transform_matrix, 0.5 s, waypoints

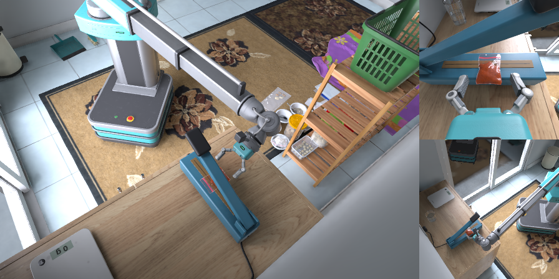R 834 692 105, 66 -59 -47, -67 -74 -1, 70. Camera 1229 663 834, -56 -4 -83, -14 99 5
matrix: 0.343 -0.673 0.655 0.834 -0.319 -0.740 -0.592 0.692 0.884 -0.006 -0.468 0.105; gripper: 0.070

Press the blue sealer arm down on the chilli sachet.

matrix: 0.342 -0.673 0.656 0.834 -0.320 -0.740 -0.592 0.693 0.884 -0.007 -0.468 0.229
